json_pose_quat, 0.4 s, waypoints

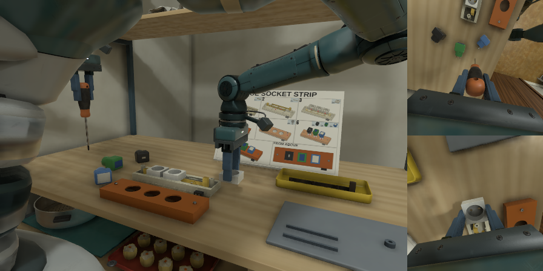R 446 -166 66, 0 0 -100, -98 20 0, 45. L 478 281 246, 0 -2 -100, -99 15 0, 33. Base. Camera -140 -244 281, 95 25 -20, 25 -97 1
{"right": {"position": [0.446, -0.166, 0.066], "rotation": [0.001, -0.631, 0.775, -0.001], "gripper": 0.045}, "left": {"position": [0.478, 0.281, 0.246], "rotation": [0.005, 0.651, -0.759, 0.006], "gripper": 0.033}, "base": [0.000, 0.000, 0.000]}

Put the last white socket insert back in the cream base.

{"right": {"position": [0.469, -0.086, 0.079], "rotation": [0.000, -0.632, 0.775, 0.000], "gripper": 0.035}, "left": {"position": [0.478, 0.281, 0.245], "gripper": 0.000}}
